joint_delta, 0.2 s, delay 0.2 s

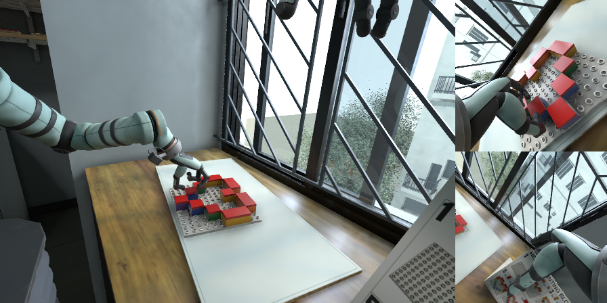R joints 128 79 -79 118 -119 102 -143, 470 -170 403, 0 0 -100, 100 0 0, 81, tips 13 -10 103, 18 89 104, 3 90 105. L joints 31 49 -27 122 57 -96 74, 490 218 45, 0 1 -100, -100 9 0, 19, tips 14 -17 90, 14 -62 92, 5 -37 56. Torso joints 188. Camera 296 -316 356, 47 82 -33, 88 -48 5

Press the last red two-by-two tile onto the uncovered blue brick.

Rt500500500 L498505503506506497502491t500495501i500508500m500500507
